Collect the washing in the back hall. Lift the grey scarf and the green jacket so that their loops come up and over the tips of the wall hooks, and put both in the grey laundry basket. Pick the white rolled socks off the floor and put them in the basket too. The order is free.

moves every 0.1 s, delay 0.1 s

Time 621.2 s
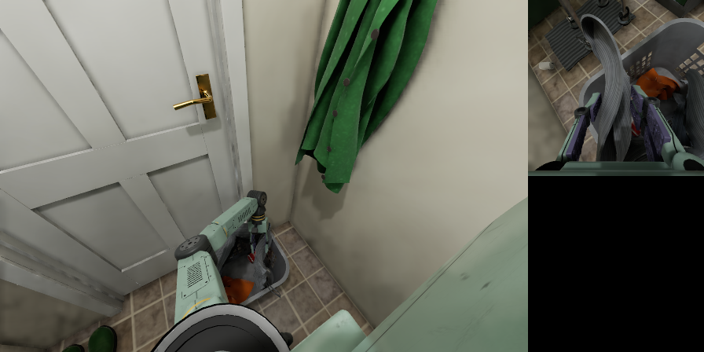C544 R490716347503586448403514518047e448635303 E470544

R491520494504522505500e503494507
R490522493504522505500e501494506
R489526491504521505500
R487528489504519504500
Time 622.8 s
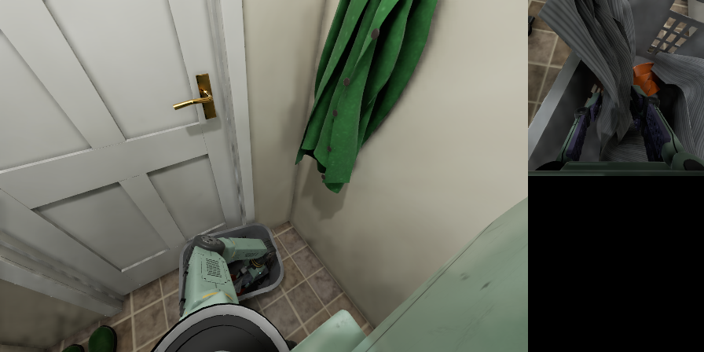C544 R469761325455586477441490580046e453637304 E470544

R497510494499503500500
hold
hold
R501500499
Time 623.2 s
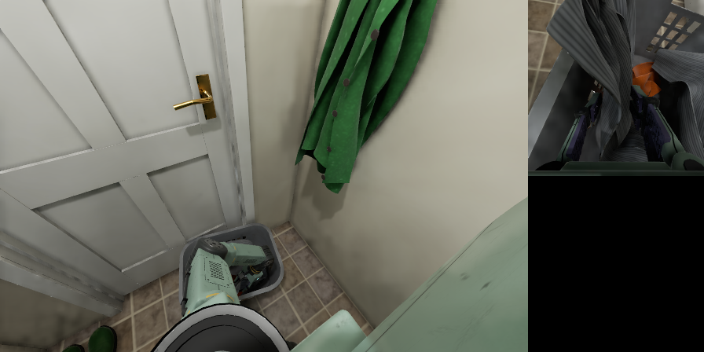C544 R467764324453586480444489582046e454638303 E470544

hold
hold
R497501495498500499500
R492501490497500499500e494495502
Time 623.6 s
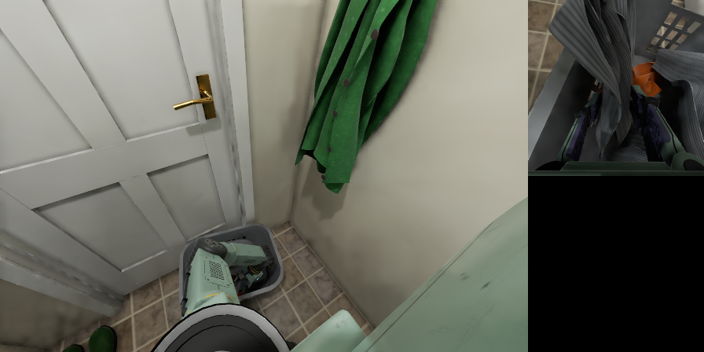C544 R467764324454586479444490582046e453638303 E470544

R487501484496500498500e491491504
R485500481495500498500e491489504
R486500477494499498500e489492500
R490500476495499498500e489497496
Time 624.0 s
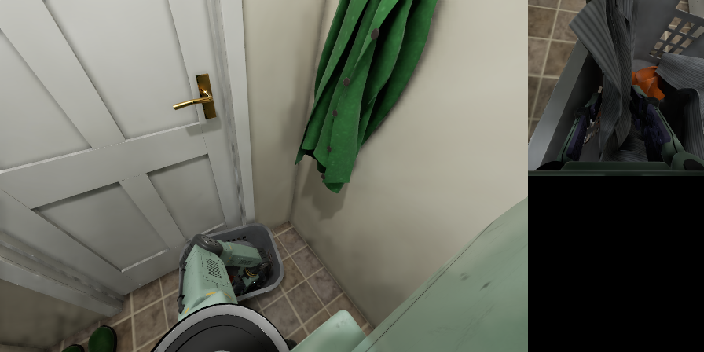C544 R462764318456587477444494583046e449634305 E470544

R496501476495500498500e490500494
R501501476
R506502478497500499500
R508502478497500499500e497505494
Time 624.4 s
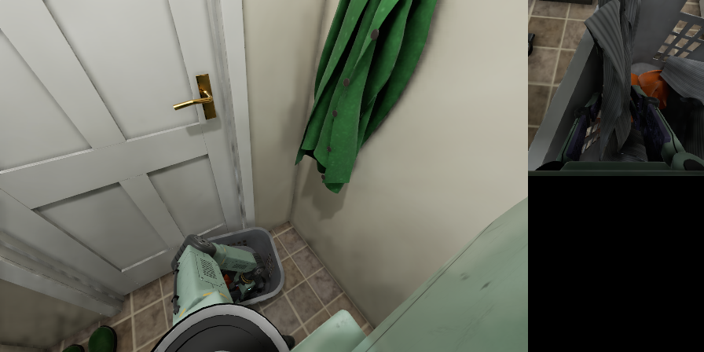C544 R460764310457586473444498583046e446634303 E470544

R509502479497500499500e496507491
R510502478497500499500e496508490
R508502482497500499500e497507491
R507502486e498505493
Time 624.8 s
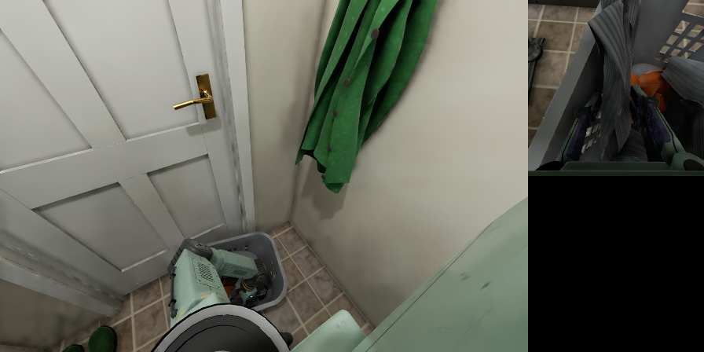C544 R463764301458586471444500583046e443636300 E470544

R505502492
R503502495
hold
hold
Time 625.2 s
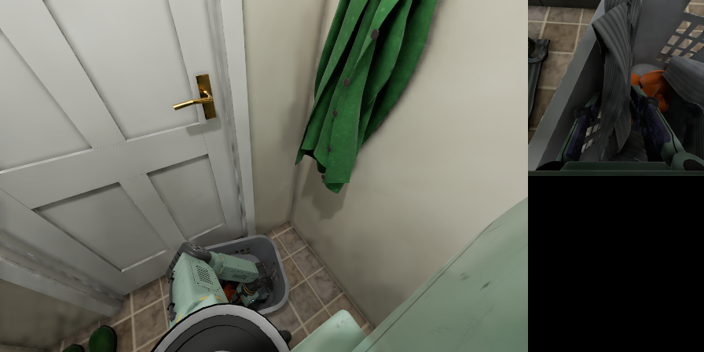C544 R464764299458586470444501583046e443636299 E470544

R506501501
R512501504
R519501508
R522501511
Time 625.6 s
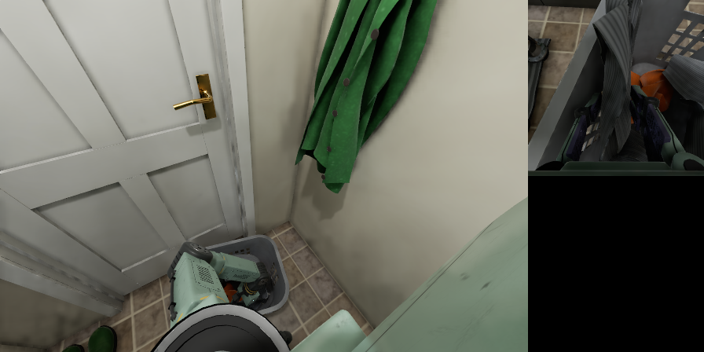C544 R466764300458586470444501583046e446637300 E470544

R524501512
R524501512
R525502512e515507502
R525503512
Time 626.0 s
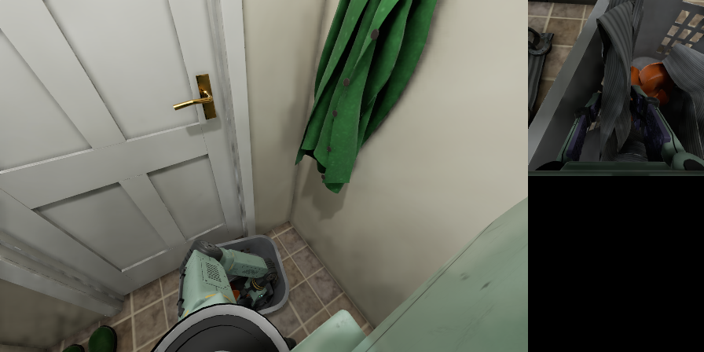C544 R475764304457585469443501582046e453639303 E470544

R522504510
R517506508
hold
hold
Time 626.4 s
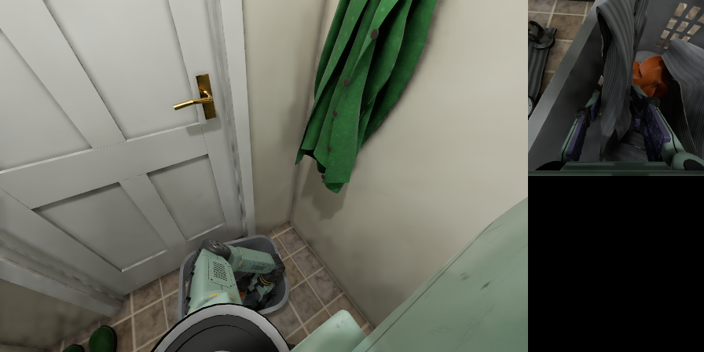C544 R481763308456584469443501582046e457640304 E470544

hold
hold
R503505502
R500503503500501496510
R497501504
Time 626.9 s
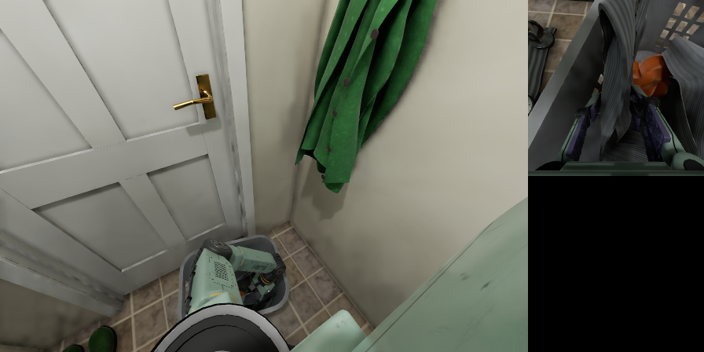C544 R481763308456585469443501582046e457640304 E470544

R495498503500501498519
R496495504
R500495504500500499517
R506487508
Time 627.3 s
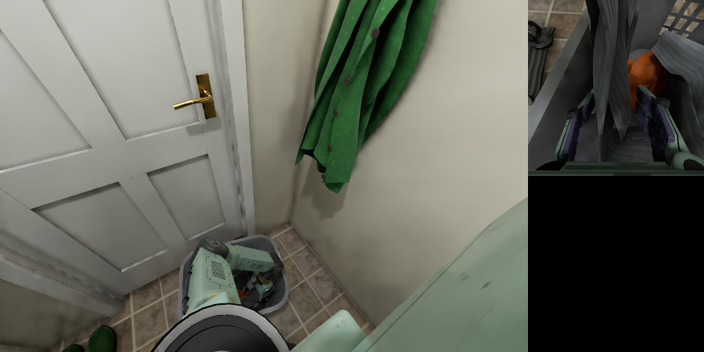C544 R480762309458586470444502583069e455638304 E470544

R511478512
R514471514
R516469514500499500500e497486510
R515466514500494500500e495486508
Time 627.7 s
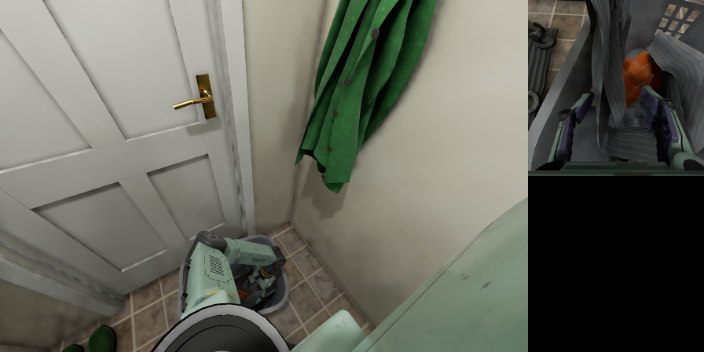C544 R484752314459586470444502583077e453632308 E470544

R512465515500489500504e492485507
R508465516500485500500e488485504
R504469514500482500506
R502473512499480500500
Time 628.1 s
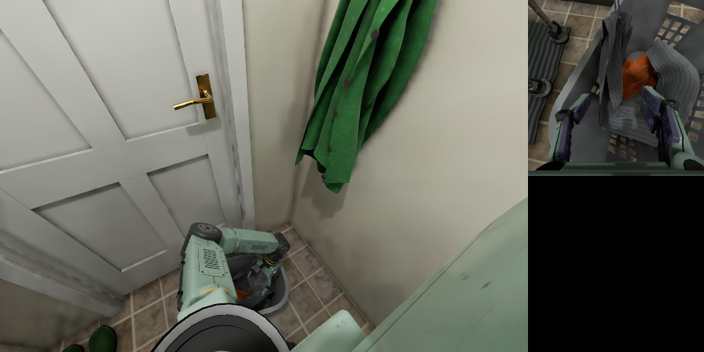C544 R489739320465586464431502573082e449626310 E470544

R499476511499480500503
R499478510500480500500
R498478509500480500503
R499478509500480500500
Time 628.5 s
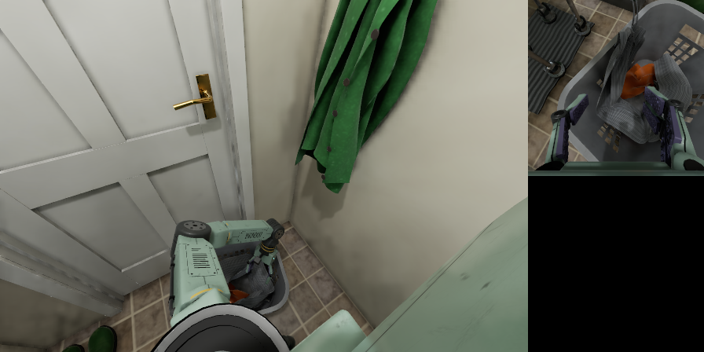C544 R489730324475586456416502553087e444624309 E470544

R499479509500480500503
R498479509500481500500
R497479510500480500503e483496490
R498478510500480500500
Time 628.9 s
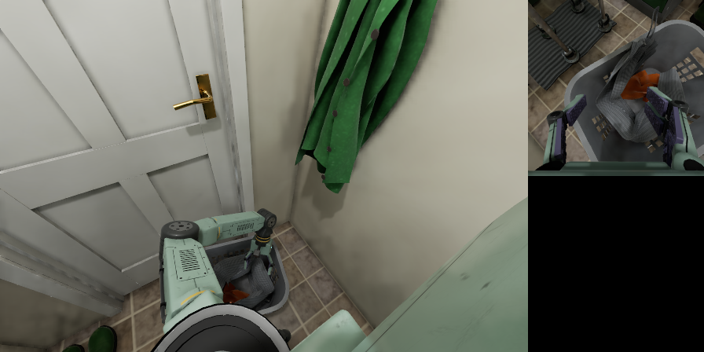C544 R488721328488587451404502528092e438620307 E470544

R500479509500481500503
R499479510500481500500
R498479510501480500503
R498479510501480499500
